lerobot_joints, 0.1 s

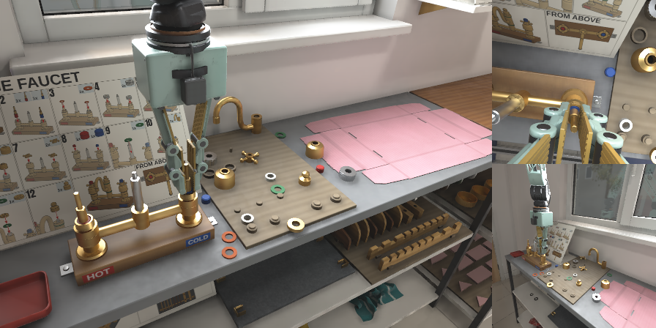R joints -37 48 110 0 23 37, 615 439 909, 0 0 -100, 0 -100 0, 13. Torso joints 231. Camera 109 617 1303, 71 -42 -56, -48 -87 5
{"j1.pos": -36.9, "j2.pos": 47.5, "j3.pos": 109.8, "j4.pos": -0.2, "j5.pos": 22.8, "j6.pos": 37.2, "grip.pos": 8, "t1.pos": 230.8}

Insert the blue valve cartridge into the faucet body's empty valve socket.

{"j1.pos": -36.9, "j2.pos": 47.7, "j3.pos": 110.0, "j4.pos": -0.2, "j5.pos": 22.4, "j6.pos": 37.2, "grip.pos": 5, "t1.pos": 230.9}
